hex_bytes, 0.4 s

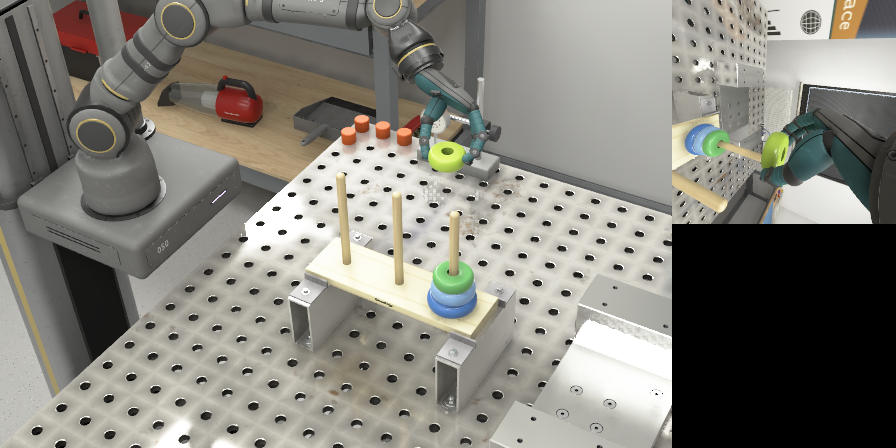R 105 780 1100, -20 71 -67, 96 0 -28, 45, tips 13 10 105, 18 68 106, 4 67 105. Base. Camera 1114, -4 63 78, 100 6 0

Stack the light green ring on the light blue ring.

7078E4A38800800800A03800800800800800800800800800800800800
